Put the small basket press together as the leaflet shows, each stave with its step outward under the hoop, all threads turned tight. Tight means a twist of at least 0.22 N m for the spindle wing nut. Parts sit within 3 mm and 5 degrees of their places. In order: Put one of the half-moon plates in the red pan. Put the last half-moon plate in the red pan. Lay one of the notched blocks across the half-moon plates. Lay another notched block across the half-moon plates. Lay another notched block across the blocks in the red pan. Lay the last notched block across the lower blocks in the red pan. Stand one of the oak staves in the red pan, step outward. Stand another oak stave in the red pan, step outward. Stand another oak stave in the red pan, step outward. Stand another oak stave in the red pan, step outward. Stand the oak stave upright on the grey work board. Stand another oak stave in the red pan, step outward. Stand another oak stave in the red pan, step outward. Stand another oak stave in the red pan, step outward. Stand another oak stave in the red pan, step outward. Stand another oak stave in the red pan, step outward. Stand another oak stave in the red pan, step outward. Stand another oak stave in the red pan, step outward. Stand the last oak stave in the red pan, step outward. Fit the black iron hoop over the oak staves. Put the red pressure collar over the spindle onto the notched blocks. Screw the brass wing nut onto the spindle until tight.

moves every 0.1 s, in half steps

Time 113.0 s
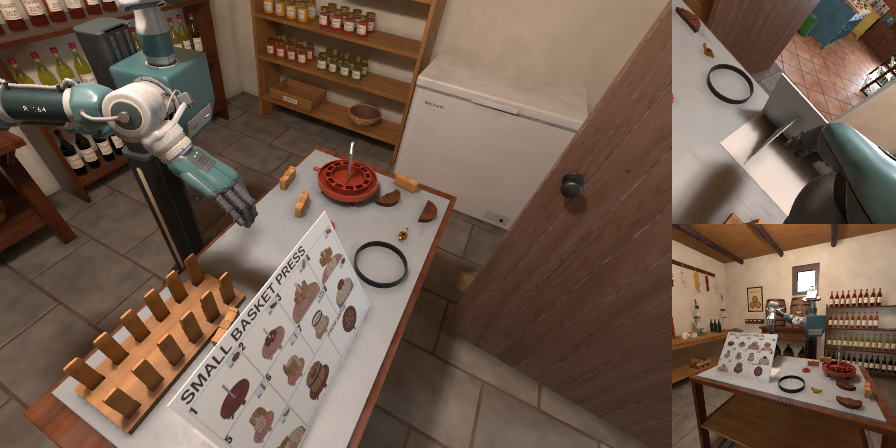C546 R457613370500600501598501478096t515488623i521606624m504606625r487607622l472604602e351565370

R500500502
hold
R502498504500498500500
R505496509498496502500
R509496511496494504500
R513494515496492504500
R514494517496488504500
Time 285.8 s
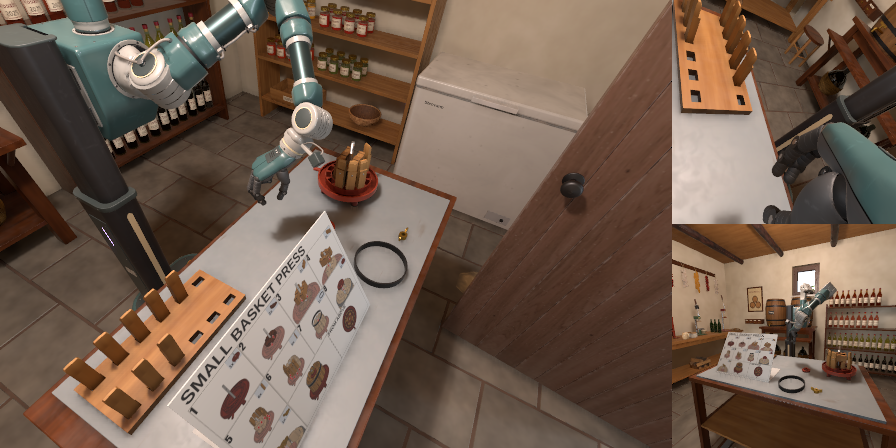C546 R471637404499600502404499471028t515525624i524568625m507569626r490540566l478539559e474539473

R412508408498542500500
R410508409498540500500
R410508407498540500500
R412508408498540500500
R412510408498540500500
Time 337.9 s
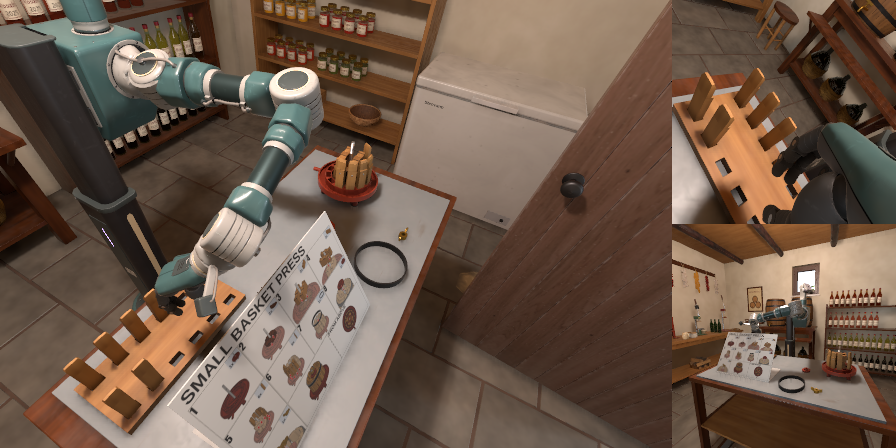C546 R446641330500600501400500499028t515525624i524568626m506568625r490540566l479539560e489573410

R417508394498562500500
R424512405498556500500
R435514420498548500500
R457514448498532500500
R476514476498516500500
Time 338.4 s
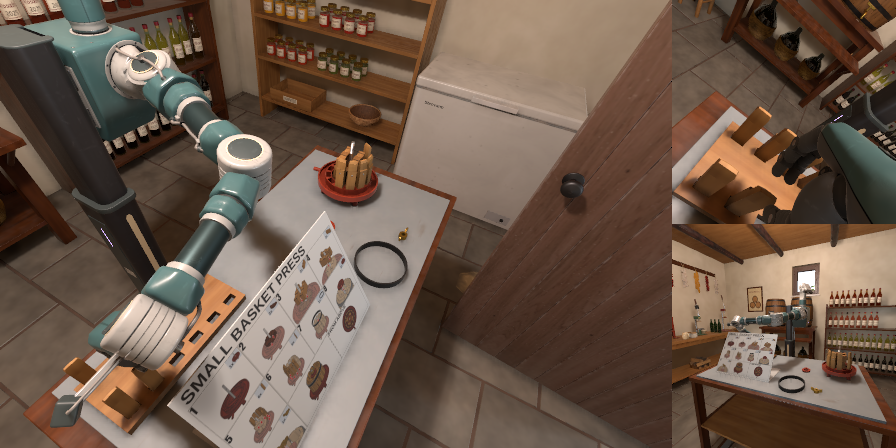C546 R428644305499600500411499545028t515525624i524568626m506568625r490540566l479539560e468592377

R494508495498506498500
R500502502
hold
hold
hold
hold
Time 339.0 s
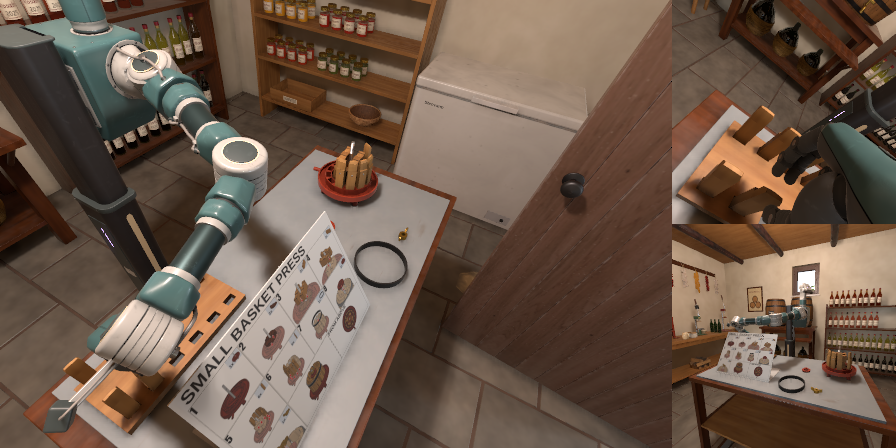C546 R428645305500600500411500546028t515525624i524568626m506568625r490540566l479539560e466592376

R499498506
hold
R499498506
hold
hold
R499510506t500503500i500496500m500497500
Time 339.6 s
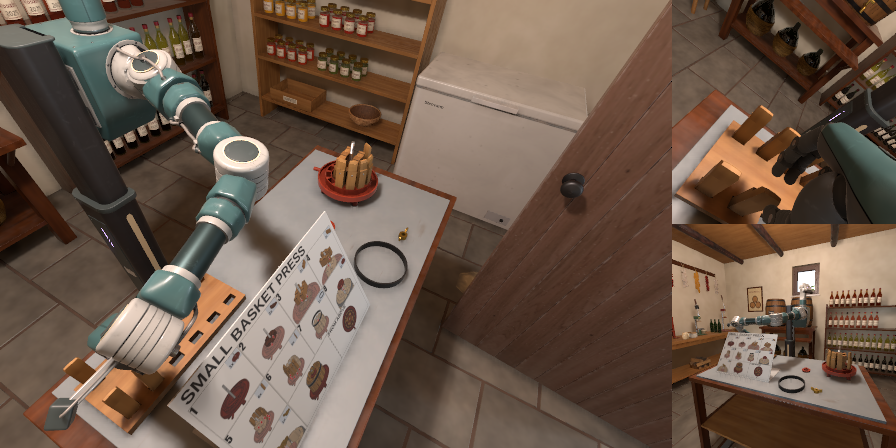C546 R428645305500600500411500546028t515525624i524568626m506568625r490540566l479539560e467592376

R499520506t500505500i500493500m500495500
R499526506t500505500
R500524504t500505500i500493500m500495500
R498518504t500504500i500493500m500495500
R498512504t500505500i500493500m500495500
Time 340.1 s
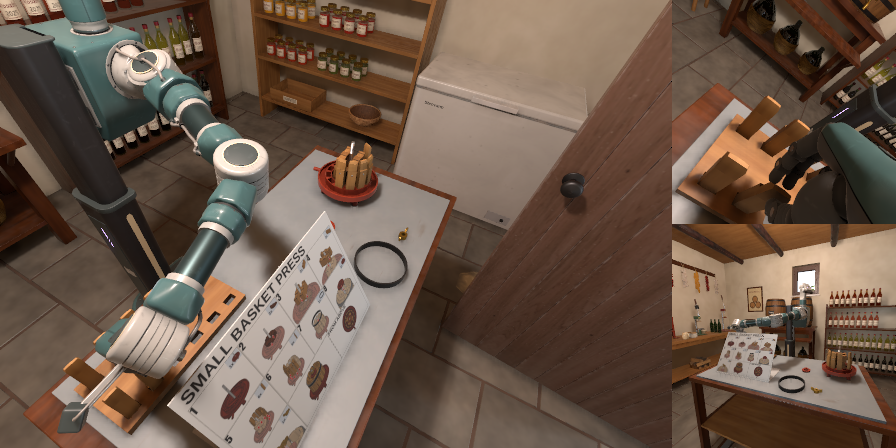C546 R428651306500600500411500546013t516532625i524558626m506561625r490540566l479539560e466594376

Rt499505500i500493499m500495500
Rt499500500i500497499m500495500
Rm500495500
Rt500503499i499497499m500500499
R500490504t501510498i499496499m500499499r500500499l500500499
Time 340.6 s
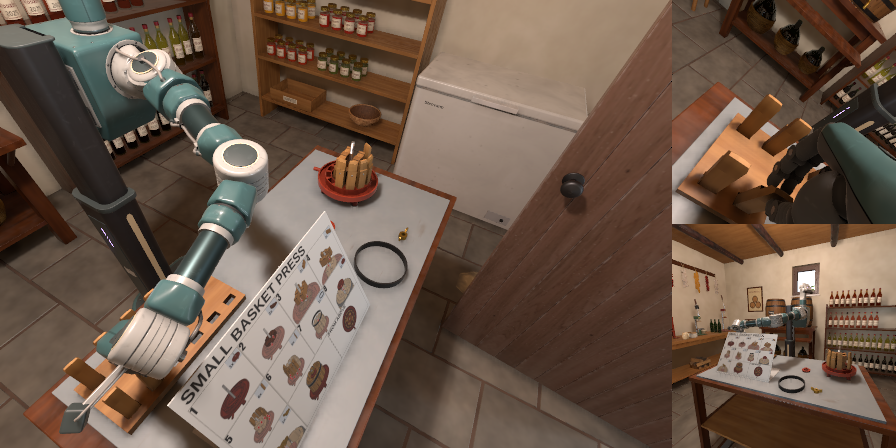C546 R428652306500600500411500546008t515532625i524554626m506556626r490540566l479539560e466594376

R500478504t501515496i498494498m500498498r500500497l500500497
R500464502t502516495i498492497m500494497
R500458504m500493497r500500497
R499462506500502500500r500500497l501501498
R505472513500506500500l501501498
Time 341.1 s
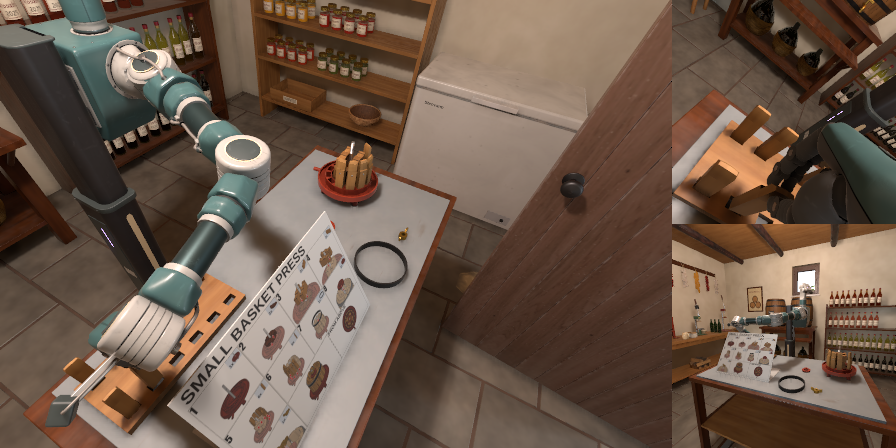C546 R428645306500600500411500546006t515535625i524554626m506557625r490540563l479539557e467592377

R521472534500514500500r500500497l501501498
R539468560500524500500r500500497l500500498
R559468584500536500500
R567472601502544500500r500501497l500500498
R572472607502546500500
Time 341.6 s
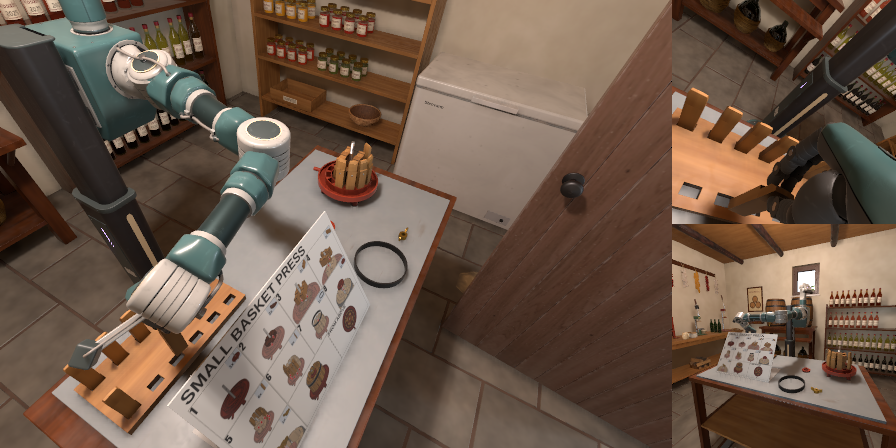C546 R438637320500600499423501564006t515535625i524554626m507557625r490540559l479540553e477586387

R572474609502546500500
R572474607502548500500r499501499l500501499
R574474607502548500500
R574474607502548500500
R574474609502546498500r500502499l500501499e527446579
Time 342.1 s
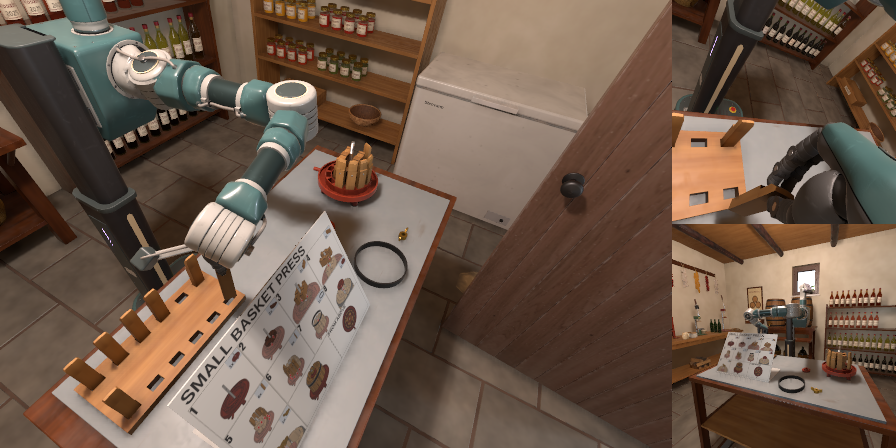C546 R459630351500600500461500592005t515535625i524554626m507557625r490541557l478541552e488575407

R572474609502546498500e517424580
R572474609502548500500e503402579
R572474607502548500500e487386577
R573472605500548498500e469376571
R573472605500546498500e454376566
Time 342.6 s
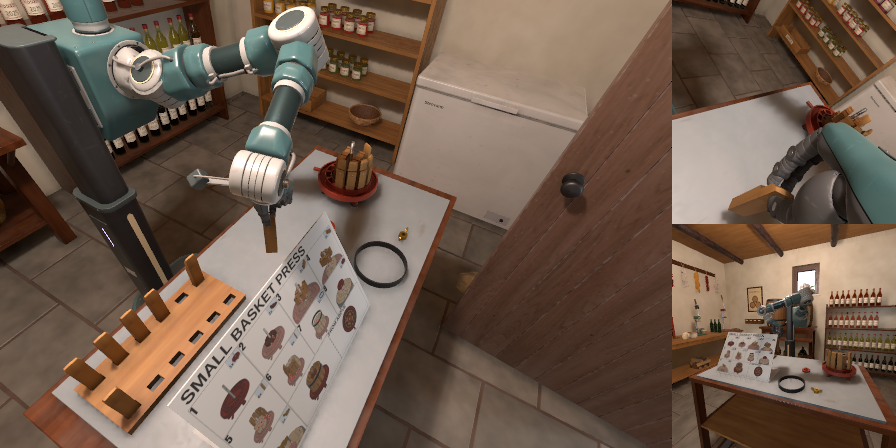C546 R479624379501600500503500600005t515535625i524554626m507557625r490543556l478542551e487548429

R573472605500546498500e455404572
R571472605502548500500e466440585
R571474605500548500500
R573476605500548498500
R572474607500546498500
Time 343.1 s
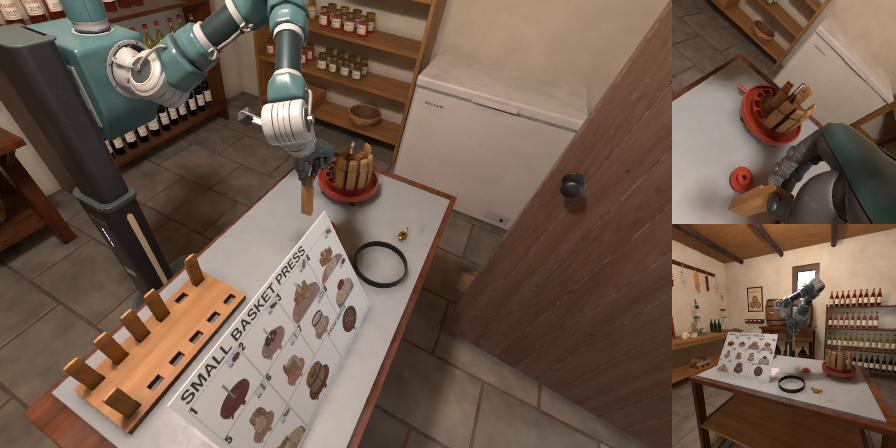C546 R498617407501600499545500589005t515535624i524554626m507557625r490543556l478542551e477531453

R571474605500546498500
R571474605500546498500
R571474603500548498500
R573474603500548498500
R573476603500548498500
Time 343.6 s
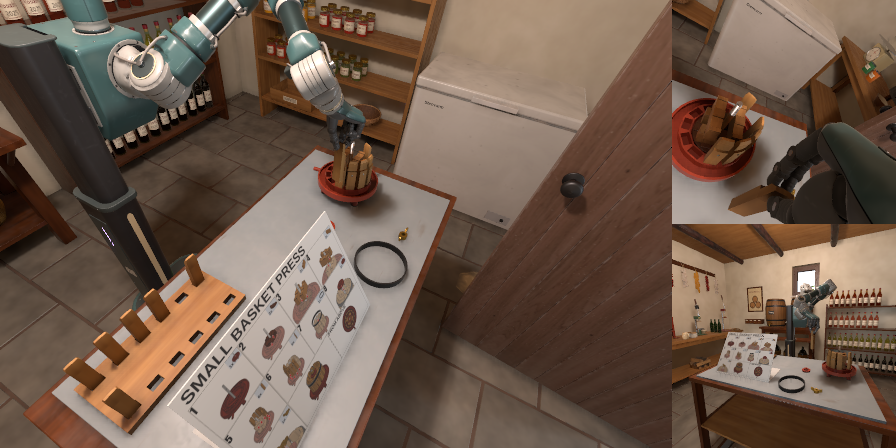C546 R518610436501600499578500562005t515535624i524554626m507557625r490543556l478542551e462532483

R573476603500546498500
R573480603498546498500e448542580
R573486603498548498500t503514496e455548570
R571492601498546498500
R566496594500542498500e480548542
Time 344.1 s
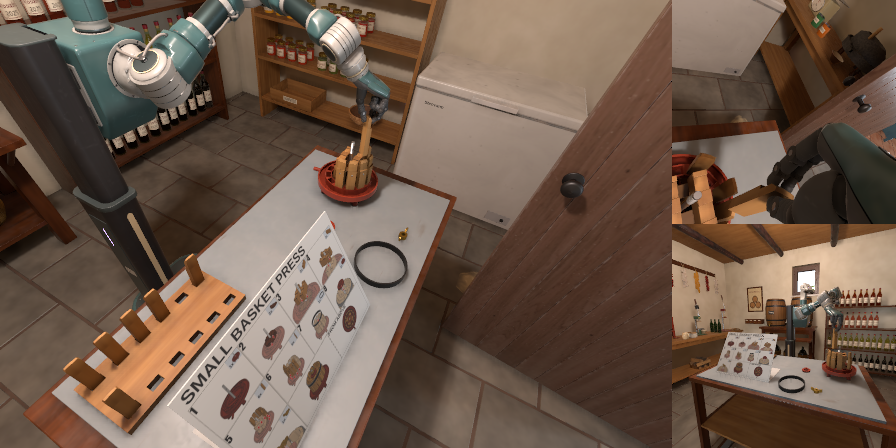C546 R537606464501600498597500524006t515535625i524554626m507557625r490543556l478542551e449543504

R550498571500532500500e488522519
R532498545500522498500e496502504
R514496519e498498500
R502496504500504498500e502502500
Re504504498
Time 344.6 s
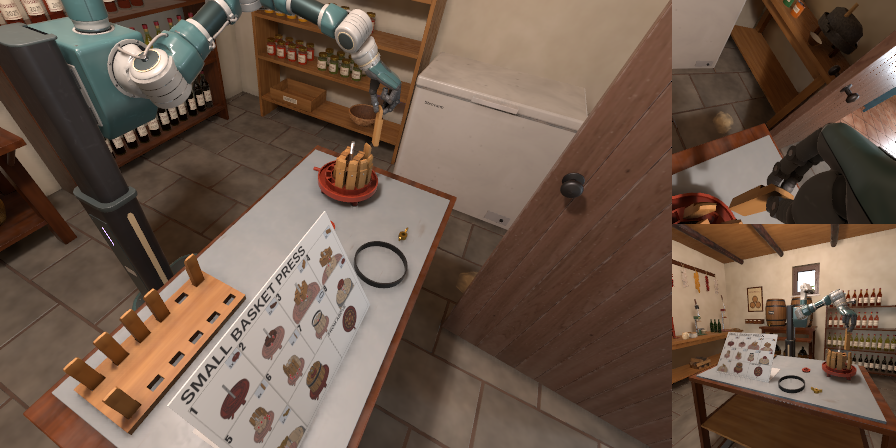C546 R545606475501600498600499507006t515535625i524554626m507557625r490543556l478542551e447545506

hold
hold
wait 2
R496498498
R494498495
hold
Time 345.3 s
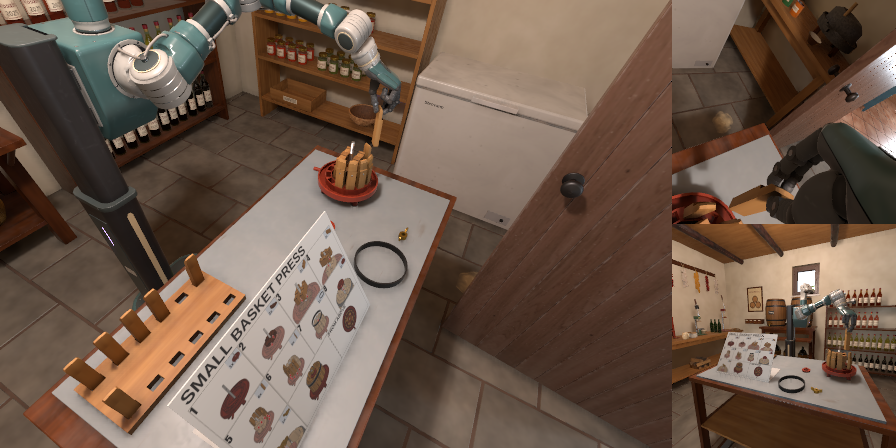C546 R545606475501600497600499507006t515535625i524554626m507557625r490543556l478542551e446545506

hold
R496498498
R496500498500502500500e504498496
R498502500500506500500e505494494
R498510500502510500500e504496496
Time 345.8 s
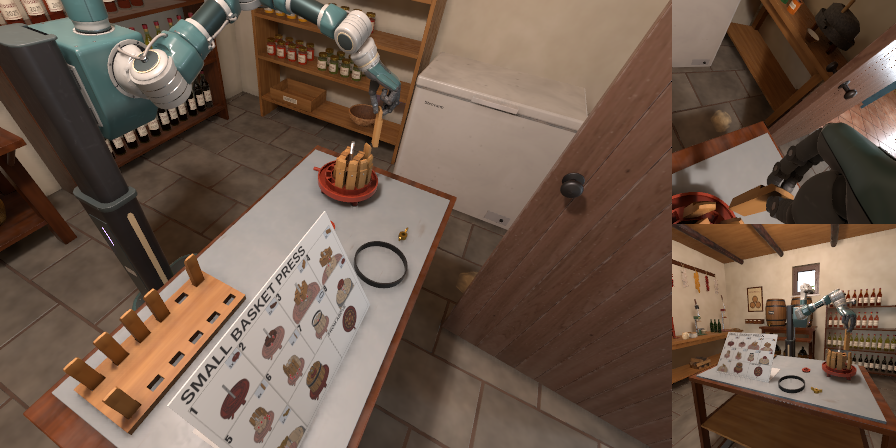C546 R545606475501600498600499504006t515535625i524554626m507557625r490543556l478542551e446544505

R496524500502512502500e506506501
R496556500502510502500e514524505
R498588500500506500500e521538508
R498606500500504500500
R496604500
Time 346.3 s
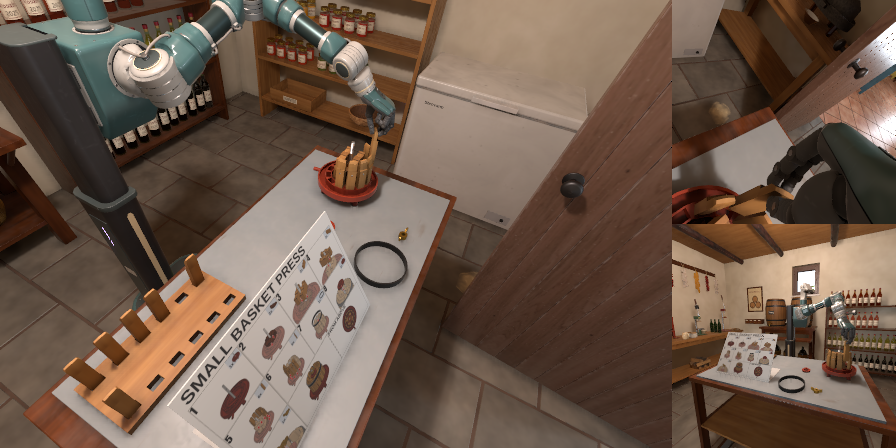C546 R545627475499600499600501497006t515535625i524554626m507557625r490543556l478542551e450550507

R496576498
R496544500
R496516500
hold
hold
R496502500
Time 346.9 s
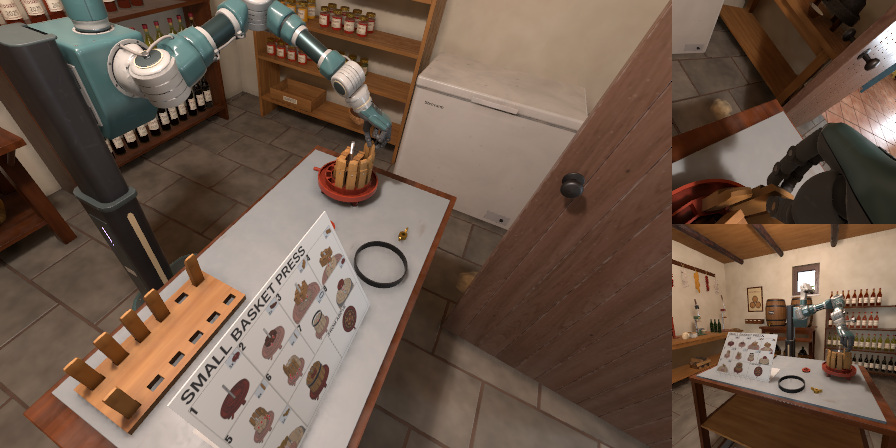C546 R545635475500600499600500497006t515535625i524554626m507557625r490543556l478542551e452556508

R496504500
R496506500
R498506500
R498508498
R496510498
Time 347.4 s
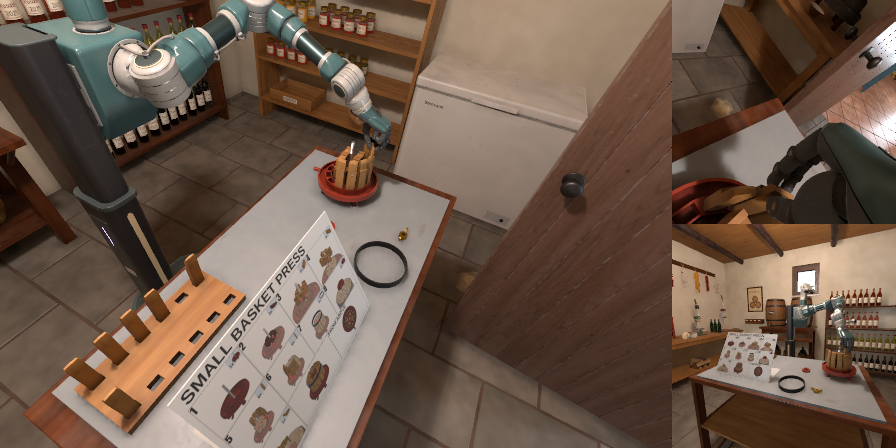C546 R545638475500600499600500497006t515535625i524554626m507557625r490543556l478542551e453557508

hold
hold
hold
R498498500
R498500500t502511497i499494498m499495497
R498510498500500498500t501504499i500498499m500498499
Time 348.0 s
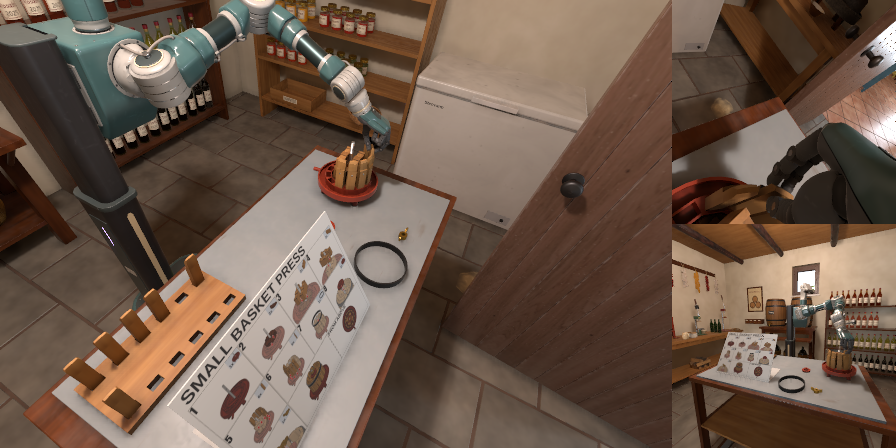C546 R545639475500600499600500497006t515535625i525555626m506556625r490543556l478542551e453558508

R498520498t500499500i500501500m500501500
R496518498t500499500i499501500m500501500
R496510500t500498500i499502500m500502500
Rt500498500i500502500m500503500
R496494500t500495500i500507500m500506500r500499501l500499501
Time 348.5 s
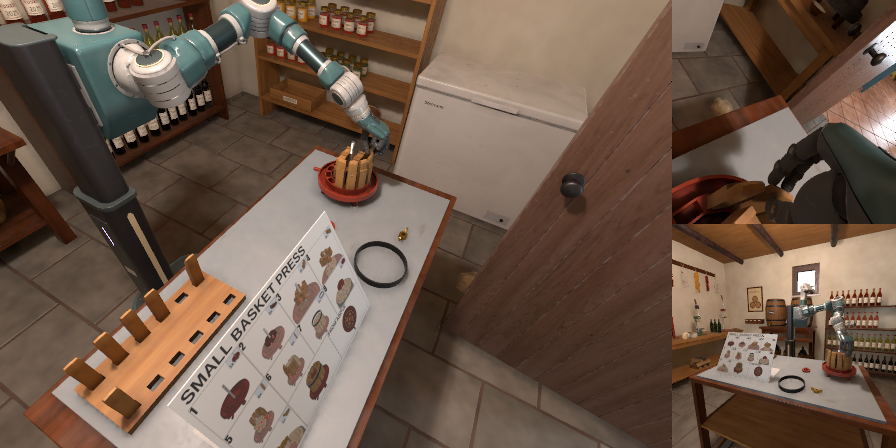C546 R545642475500600499600500497012t515532625i524558626m506560625r490543556l478542551e453561508

R498486500t500491500i500513500m500510500r500499502l501498504
R498476498t500494499i499510499m500508500r500498506l500499503
R496458498500496500500r500499504l501498505
R496444498500490500500m500501500r500499507l500499503
R494448497500476500500l500500503
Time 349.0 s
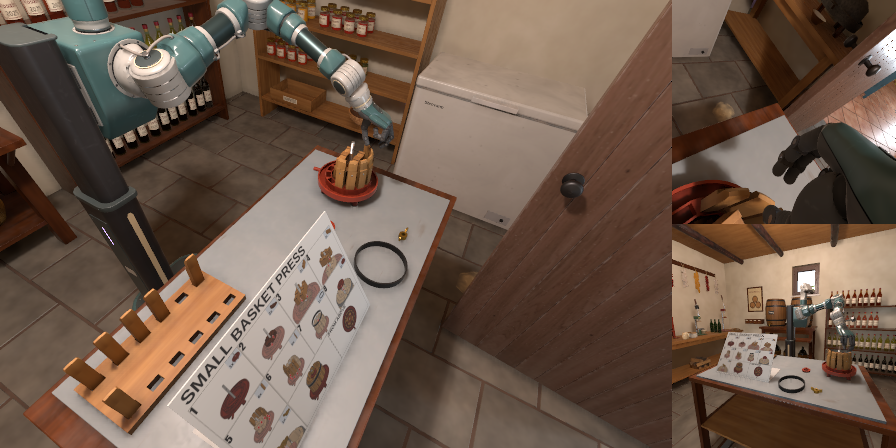C546 R545633475501600499600499502028t515525624i523568625m507569625r490541563l478540557e452555507

R493468493500458500500r500499503l500500502
R489490485500444500500r500500502
R486504481500434500500
R480510474502430500500l501500501
R475508468502428500500e557490443
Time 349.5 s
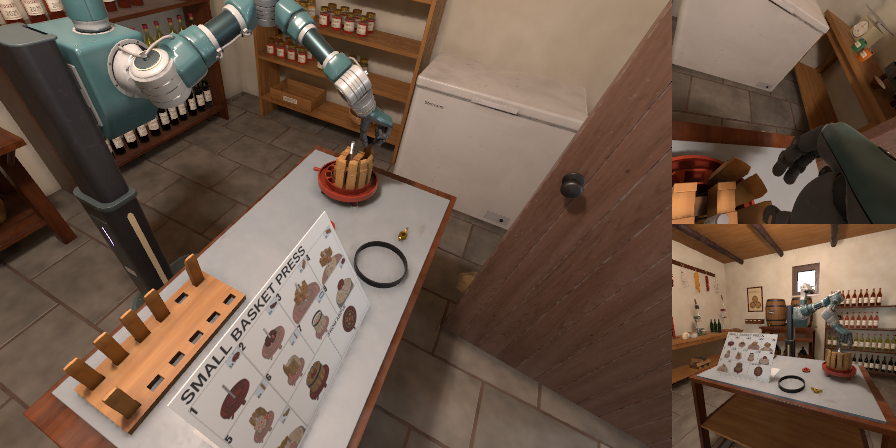C546 R542632470501600499584500555028t515525624i523569625m507569625r490540566l479540559e461550499

R468506457502428500500e558490437
R461504446500428500500l500499501
R452502433500430500500
R443500422502430500500
R436502412502430502500
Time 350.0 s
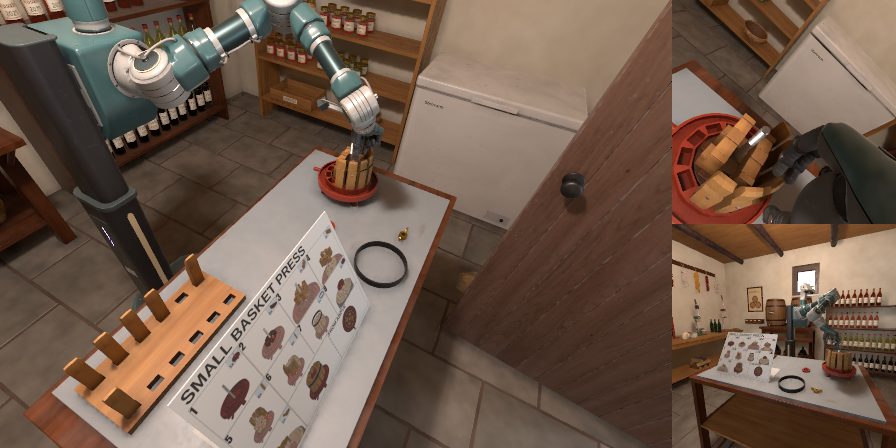C546 R530633454502600500533499594028t515525624i523569625m507569625r490541566l479539560e474549483

R429504401500432502500
R423504394500438502500
R422504392500444502500e535504425
R422506390500448502500e530494418
R420506388498452502500e524488416
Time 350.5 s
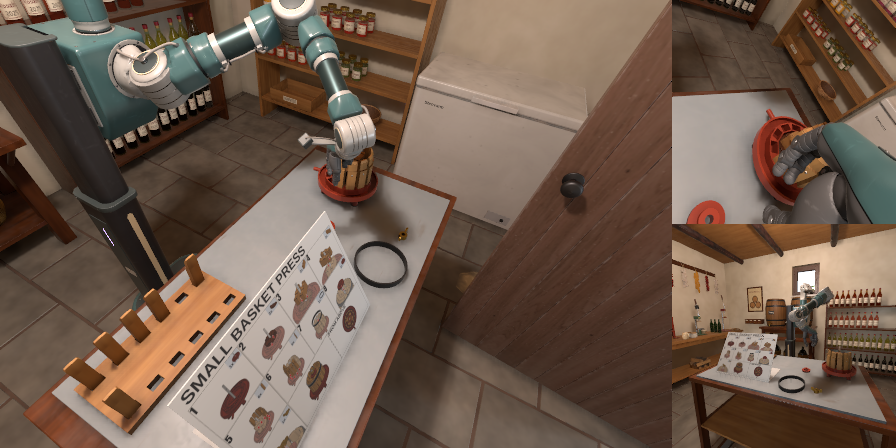C546 R514634429502600501485499599028t515525624i523569625m507569625r490541566l479539560e484549465

R420506388498458502500e520492417
R420506390498462502500e519506425
R422506388498464502500
R422504388498466502500
R420504388498470502500
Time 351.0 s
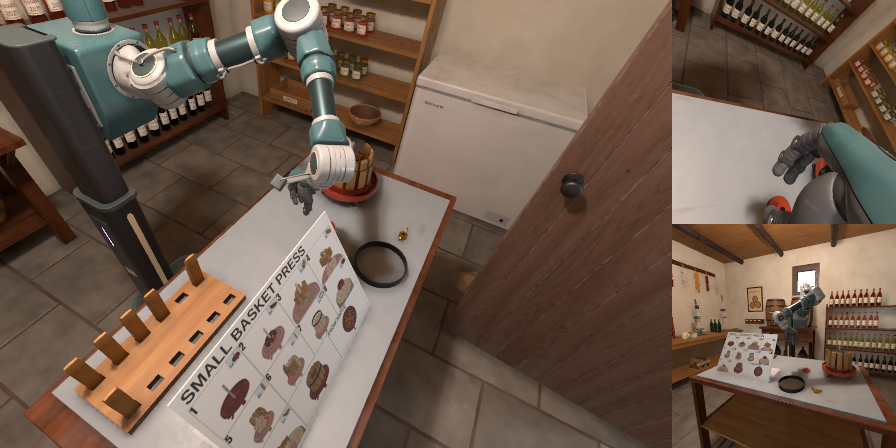C546 R494635399501600502452499588028t515525624i523569625m507568625r490541566l479539560e488550447

R420504390498472502500
R420506390496474502500
R422506388496476502500
R422506388498478502500
R422508390498478502500
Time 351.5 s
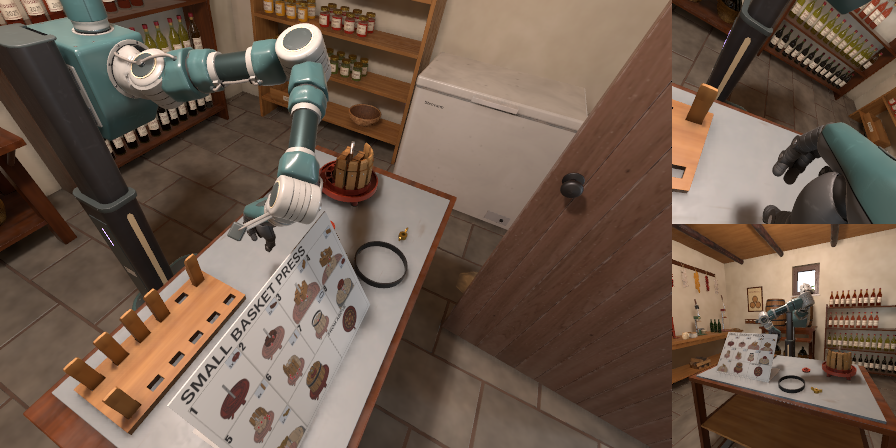C546 R472637367500600501432499573028t515525624i523569625m507569625r490541566l479539560e491559428

R422508392498480502500
R422508392498482500500
R422508392498482500500
R422508392498482500500
R424508393496484500500
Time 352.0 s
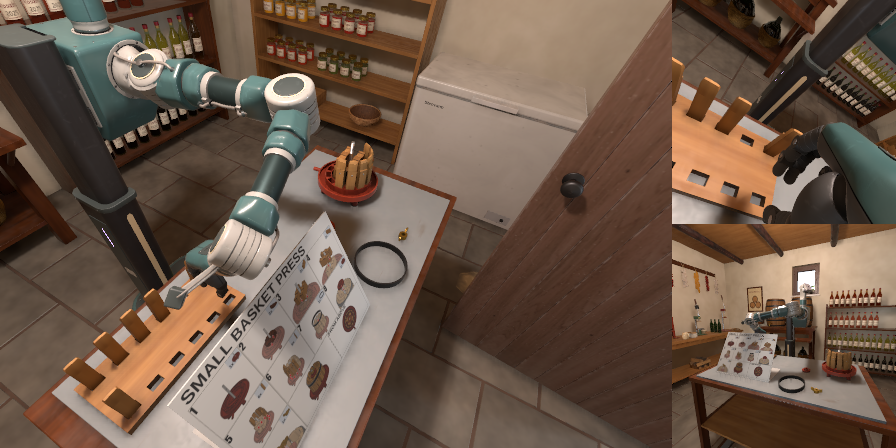C546 R452640338500600502421499561028t515525624i523569625m507568625r490541566l479539560e488574405

R424508393496486500500
R424506393498486500500
R422506392498486500500
R422506392496488500500
R425506395496490500500
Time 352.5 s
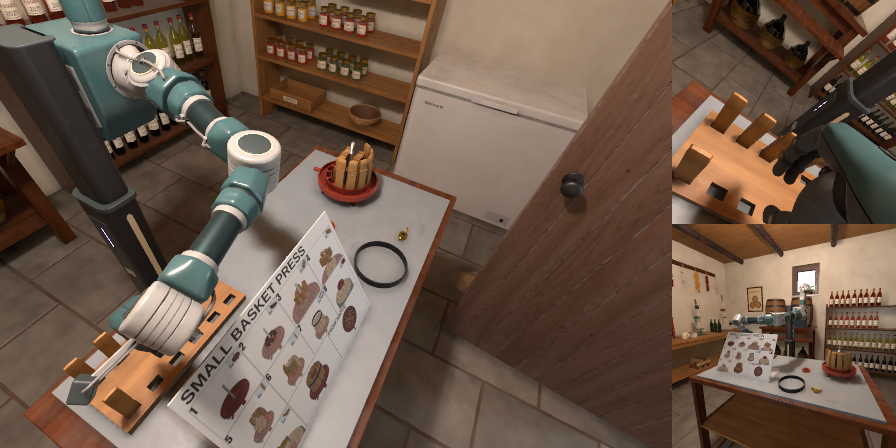C546 R434642312500600501415499552028t515525624i523569625m507568625r490541566l479539560e471591381

R432508405496490500500
R441512418496492500500
R461514446496494500500
R480512474
R497508494
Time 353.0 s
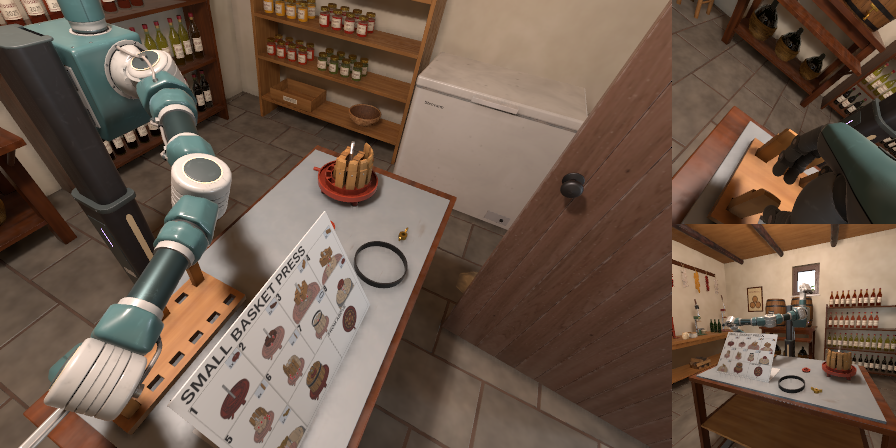C546 R421645293499600500411499547028t515525624i523569625m507568625r490541566l479539560e451595365

hold
hold
hold
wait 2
R499498506
R501498508
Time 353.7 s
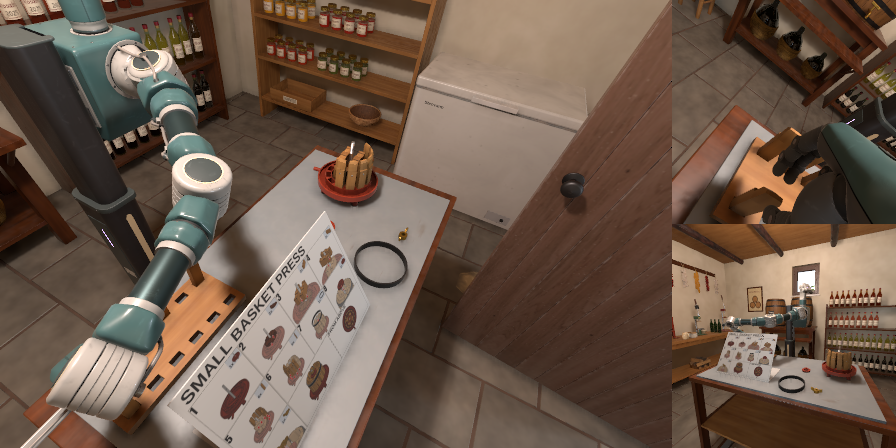C546 R422645293500600500411500547028t515525624i523569625m507568625r490541566l479539560e451595365

R501498508
hold
hold
R497508506t500502500i500498500m500497500
R497518508t500504500i500496500m500495500
